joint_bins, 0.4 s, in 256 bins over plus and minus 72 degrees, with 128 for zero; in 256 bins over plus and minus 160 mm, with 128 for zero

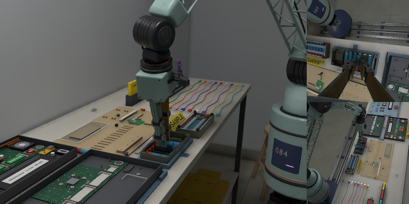R joints 4 37 102 -9 54 -115, 719 -90 884, -23 -12 -97, 86 45 -25, 17. Torso joints 15. Base. Camera 1403 696 1299, -61 -74 -28, -78 63 2

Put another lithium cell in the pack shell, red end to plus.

128 128 128 128 128 128 13 128 128 128 128
